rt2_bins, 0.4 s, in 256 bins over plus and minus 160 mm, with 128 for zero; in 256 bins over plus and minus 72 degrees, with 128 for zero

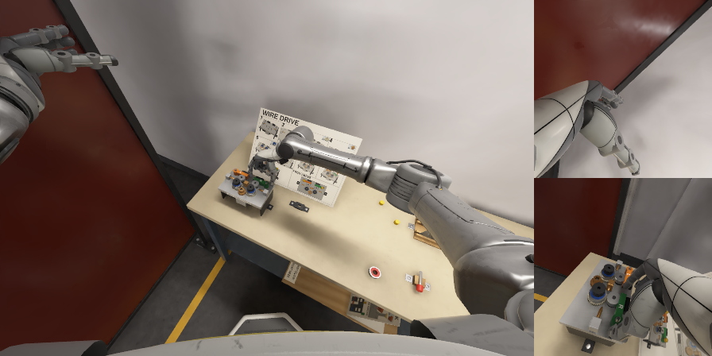R 647 -7 127, -25 16 -96, 58 82 -2, 51, tips 11 5 134, 16 97 135, 7 47 80, -11 44 71. L 552 291 635, 83 -56 -10, -56 -82 -7, 104, tips 9 10 133, 25 -112 135, 6 -113 135, -11 -113 131. Base. Camera 131 -2 781, 62 -3 -78, -5 -100 0

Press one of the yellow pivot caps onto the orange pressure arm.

0 100 106 152 130 132 110 167 130 137 128 128 118 128 128 128 128 128 128 128 128 128 128 128 128 128 0 128 128 128 128 128 128 128 128 128 128 128 128 128 128 128
